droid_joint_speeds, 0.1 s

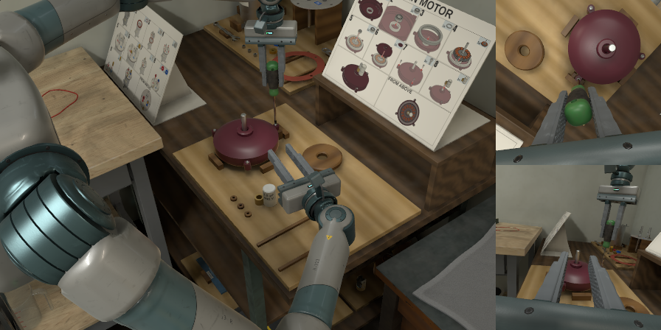R joints 28 23 -44 88 -59 42 -85, 600 61 201, 16 99 0, 99 -16 0, 34. L joints 87 33 -99 60 -84 80 -106, 753 314 209, -4 -3 -100, -74 67 0, 33. Torso joints 841. Base. Camera 50 -782 1055, 36 66 -66, 84 -54 -8

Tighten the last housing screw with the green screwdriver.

[0.00, 0.00, 0.00, 0.00, 0.00, 0.00, 0.00, 0.74, -0.01, -0.02, 0.03, 0.00, -0.09, 0.07, -2.14, 1.00, 0.000, 0.000, 0.000, 0.00]
